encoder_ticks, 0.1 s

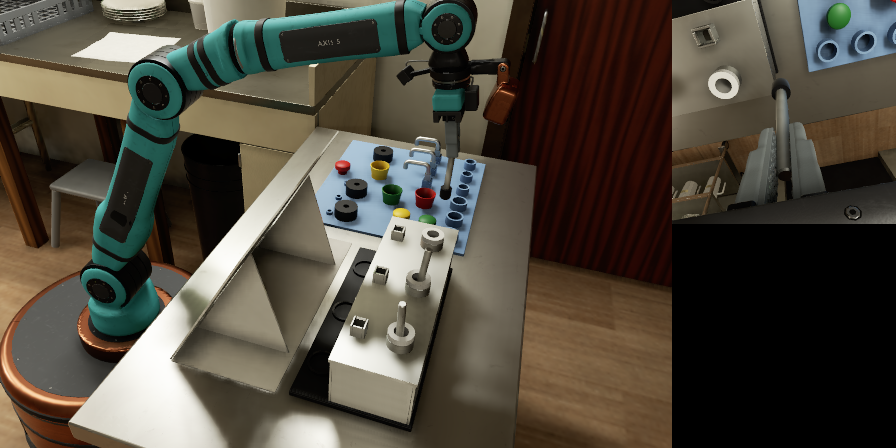R joints -3 18 59 -1 93 4, 855 43 277, 18 0 -98, 1 100 0, 11. Base. Camera 913 -887 748, -23 78 -58, 95 31 3
2010,2254,2714,2040,3104,2090,11,0,0,2048

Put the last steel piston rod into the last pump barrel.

2063,2248,2726,2046,3099,2039,0,0,0,2048
